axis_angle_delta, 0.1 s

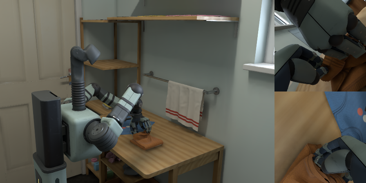R 449 78 49, -9 -52 -85, 17 83 -53, 0, tips 16 44 101, 20 50 107, 4 42 104, -10 39 102. L 535 77 51, 3 -51 -86, -7 85 -51, 0, tips 14 -39 101, 18 -49 106, 4 -48 105, -11 -41 103. Base. Camera -437 -1176 726, 56 79 -25, 82 -58 1

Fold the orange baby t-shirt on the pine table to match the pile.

right position: 0.0 0.2 -0.5; rotation: -0.82 0.57 0.03 0.7; thumb: 0.3 2.6 -1.9; index: -0.3 -2.7 -1.4; middle: 0.0 -0.9 -0.5; ring: 0.0 0.0 0.0
left position: 0.0 0.2 -0.5; rotation: -0.99 -0.12 -0.06 0.7; thumb: 0.4 -2.8 -1.9; index: -0.2 2.6 -1.3; middle: 0.1 1.3 -0.6; ring: 0.0 0.0 0.0
